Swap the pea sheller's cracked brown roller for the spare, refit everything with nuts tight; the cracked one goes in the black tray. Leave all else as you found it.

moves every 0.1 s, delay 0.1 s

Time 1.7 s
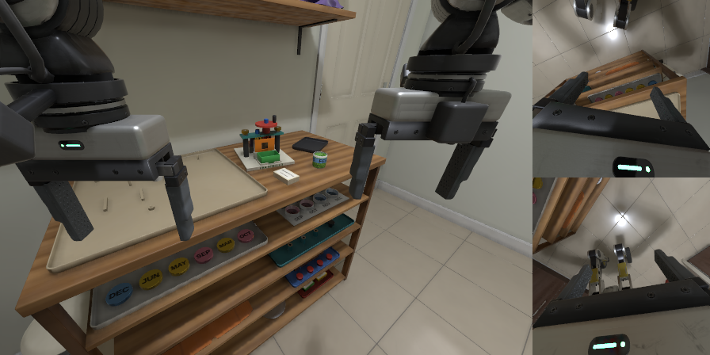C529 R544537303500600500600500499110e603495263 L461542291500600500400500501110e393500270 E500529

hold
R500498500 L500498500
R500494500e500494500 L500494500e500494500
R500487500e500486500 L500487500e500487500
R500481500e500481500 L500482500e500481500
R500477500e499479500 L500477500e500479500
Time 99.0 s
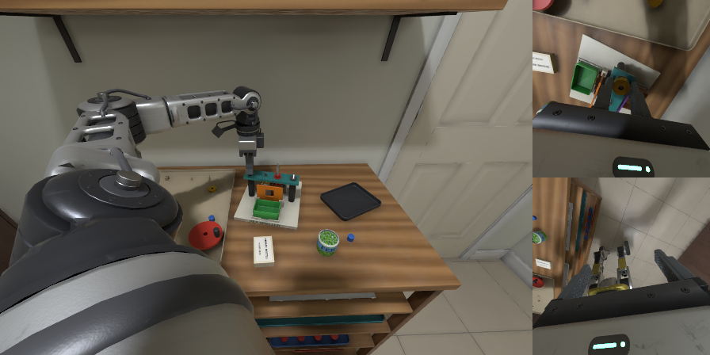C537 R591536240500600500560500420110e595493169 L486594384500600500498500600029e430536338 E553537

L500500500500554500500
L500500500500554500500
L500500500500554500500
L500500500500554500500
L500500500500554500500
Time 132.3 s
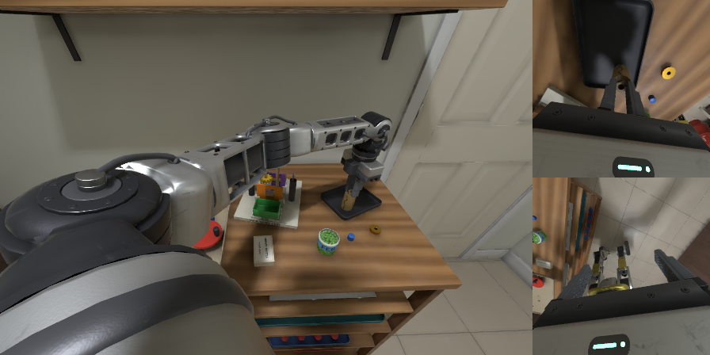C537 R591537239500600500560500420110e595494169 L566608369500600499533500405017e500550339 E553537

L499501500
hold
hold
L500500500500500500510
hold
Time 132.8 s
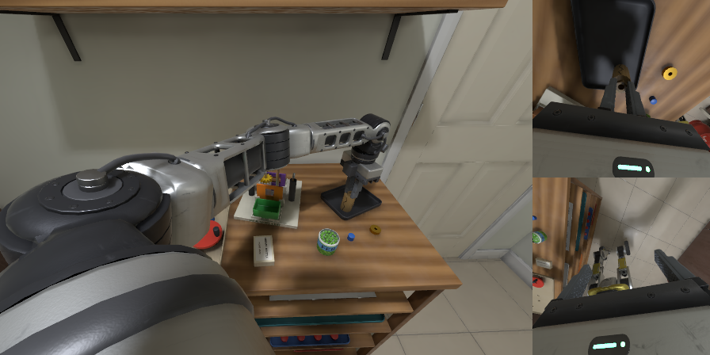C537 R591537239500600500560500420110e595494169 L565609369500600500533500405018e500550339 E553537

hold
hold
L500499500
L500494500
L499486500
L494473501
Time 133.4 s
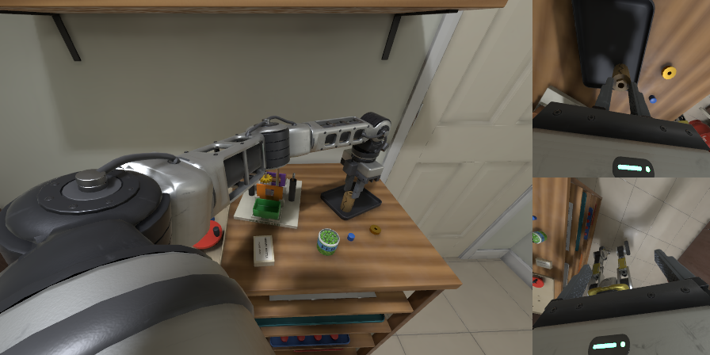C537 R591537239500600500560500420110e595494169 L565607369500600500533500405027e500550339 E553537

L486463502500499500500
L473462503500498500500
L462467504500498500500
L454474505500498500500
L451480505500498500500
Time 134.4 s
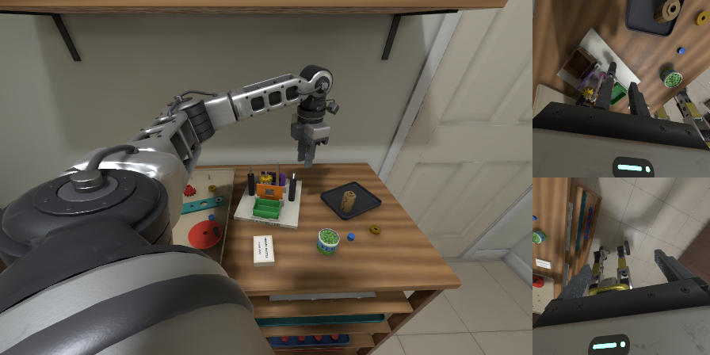C537 R591537240500600500560500420110e595494169 L524582373501600500539500408027e460541347 E553537

L447496506499498501500
L447498506499498501500
L447499505500498500500
L447500505500498500500
L447500505500498500500
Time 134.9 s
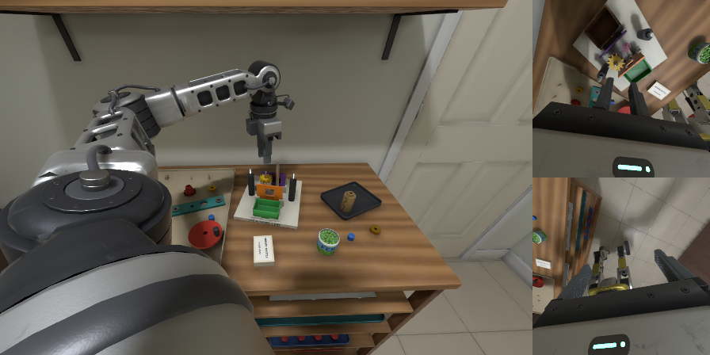C537 R591537239500600500560500420110e595494169 L495580376501600500542500409027e435537340 E553537

L448502506500498500500
L447503506500498501500
L447503506500497501500
L447504506500497500500
L448505505e479493478
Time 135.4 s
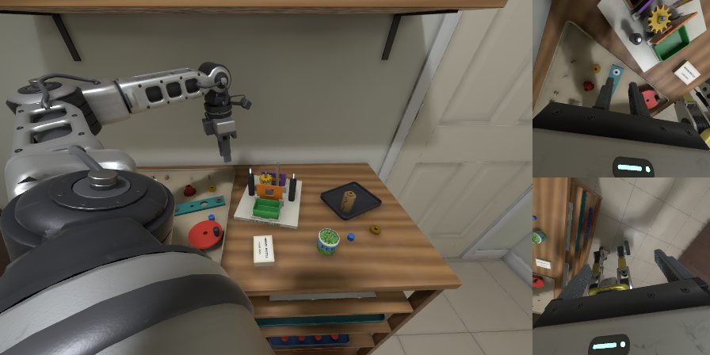C537 R591537239500600500560500420110e595494169 L468581379500600500546500411027e417530328 E553537

L448505506500498500500
L448506506500498500500
L447507505500498501500
L447508505500498501500
L448509506500498500500
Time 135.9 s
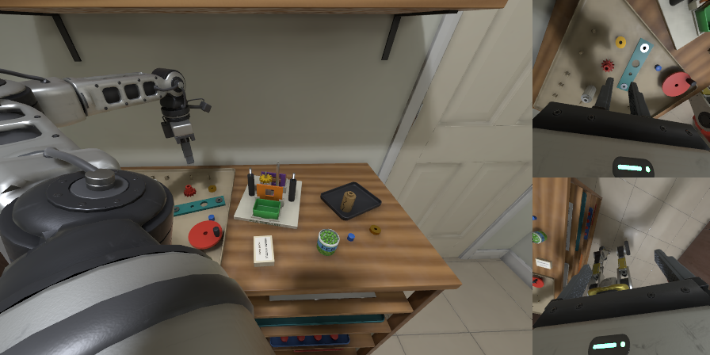C537 R591537240500600500560500420110e595494169 L440585381500600500549500413027e408526316 E553537

L448510506500498500500e494503491
L448512505500497500500
L451514505
L455515505500498501500
L464516504
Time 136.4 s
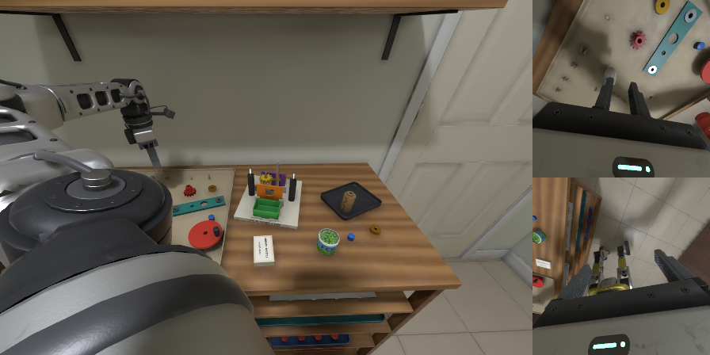C537 R591537239500600500560500420110e595494169 L409592384501600500553499415027e405527313 E553537

L475517503500499500500
L487517502
L496517501
L500512500
L500507500
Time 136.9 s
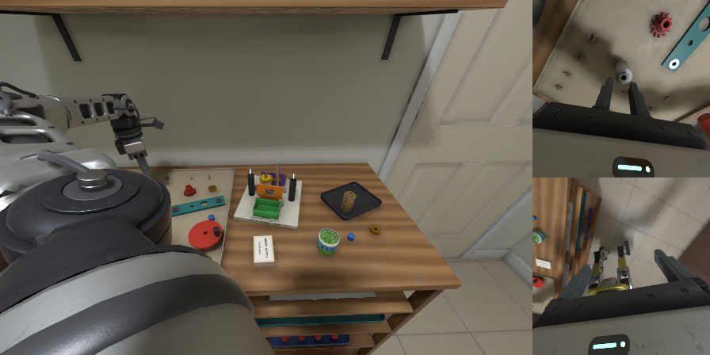C537 R591537240500600500560500420110e595494169 L400601385501600499554499416027e407530316 E553537

L501503500
hold
L500500500
hold
L500501499
L502504498500501500500
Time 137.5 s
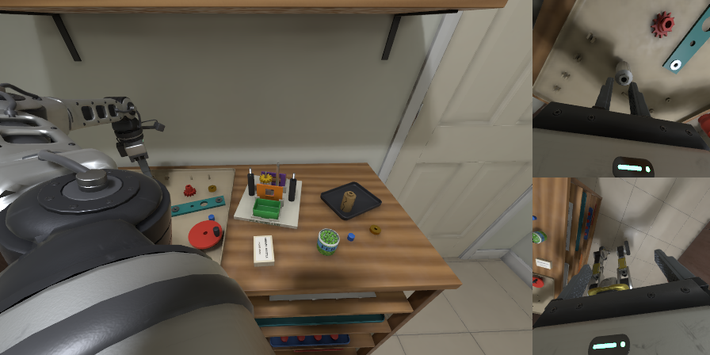C537 R591537240500600500560500420110e595494169 L400602386500600500554500416027e407530316 E553537

L504508496500502500500
L503508498
L501507499
L500507500
L500508500
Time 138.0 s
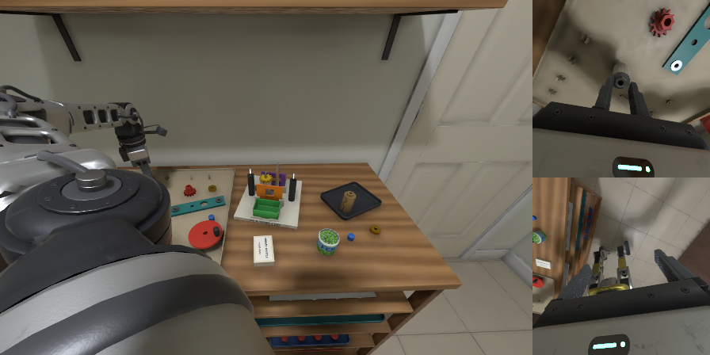C537 R591537240500600500560500420110e595494169 L401605384500600500553500415027e407530316 E553537

L500507500
L500505500
L500503500
L500502500
hold
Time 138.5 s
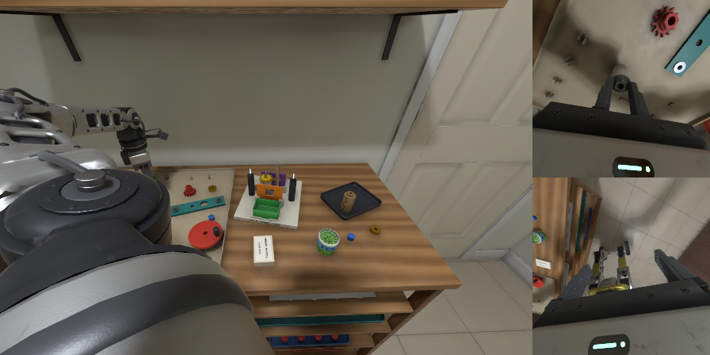C537 R591537239500600500560500420110e595494169 L401609384500600500553500415027e407531316 E553537

hold
L500500501500501500473
hold
L501500500500500500500
hold
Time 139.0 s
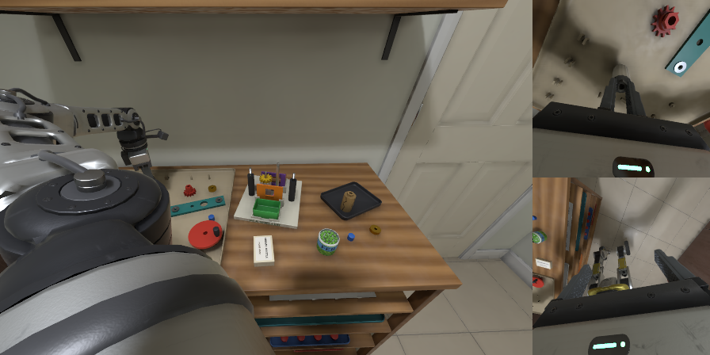C537 R591537240500600500560500420110e595494169 L401609385500600500552499415017e408531317 E553537

L500500500
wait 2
L500498500
L500496500
L500492500e498500496
L500487500e497500495
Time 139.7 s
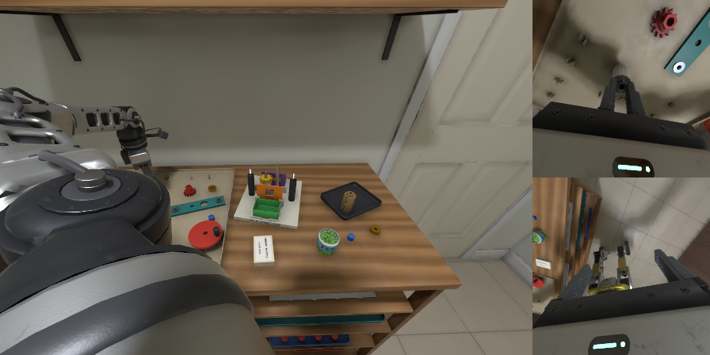C537 R591537239500600500560500420110e595494169 L401608384500600500552500415017e407531316 E553537

L500482500
L501478499
L511473499
L524468499500501500500
L535469498500502500500
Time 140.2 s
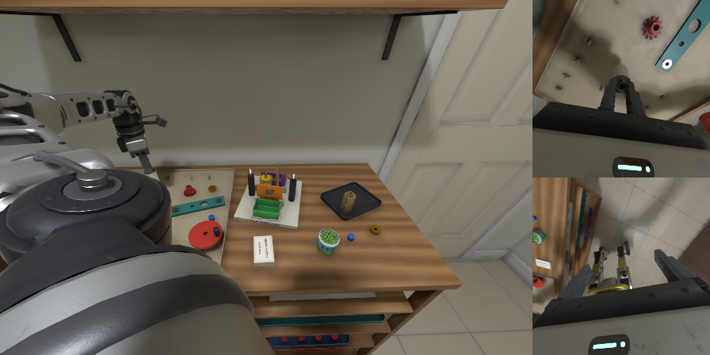C537 R591536240500600500560500420110e595493169 L404594385500600500552500414017e406527314 E553537

L543473497500503500500
L548477497500503500500e502498503
L549480497500503500500e504502507
L550482497500503499500
L550483497
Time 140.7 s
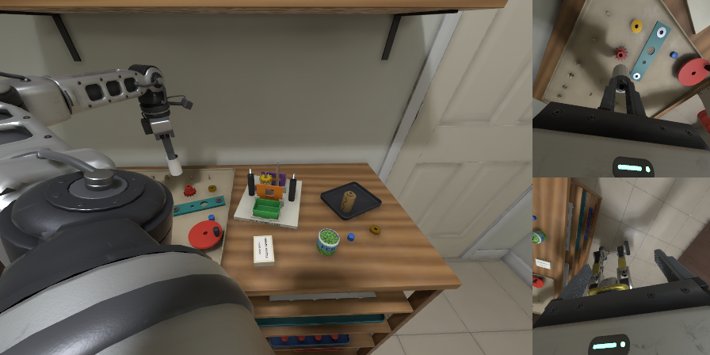C537 R591537239500600500560500420110e595494169 L426583383500600500548500412017e406526314 E553537

L551484496499502500500
L551485496499503500500
L551486497500503500500
L551487497500503500500
L552488497500503500500
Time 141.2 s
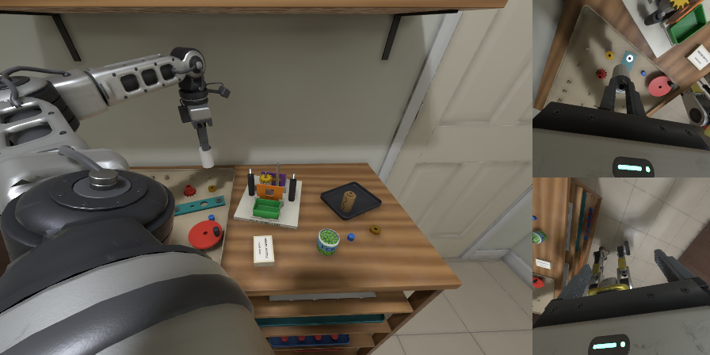C537 R591537239500600500560500420110e595494169 L456574381500600500543500410017e413527323 E553537

L552488497500503499500
L552488497500503499500
L551489497500503500500
L552490497500503500500
L552491497500503500500
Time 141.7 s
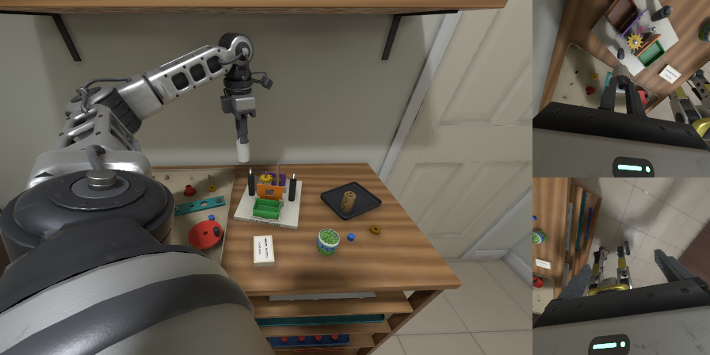C537 R591537240500600500560500420110e595494169 L485567380500600500538500407017e428534336 E553537

L547493497500503500500e539505518
L541496497500502500500
L531499498500502499500
L521503498
L510506499
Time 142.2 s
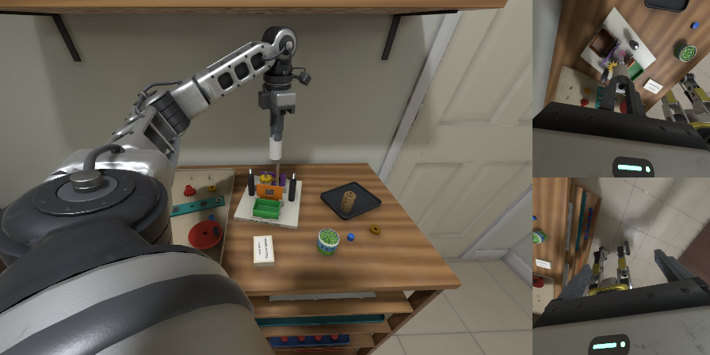C537 R591537240500600500560500420110e595494169 L507565378500600499534499406017e448538345 E553537

L503509500
L500508500
L500505500
L500502500
hold
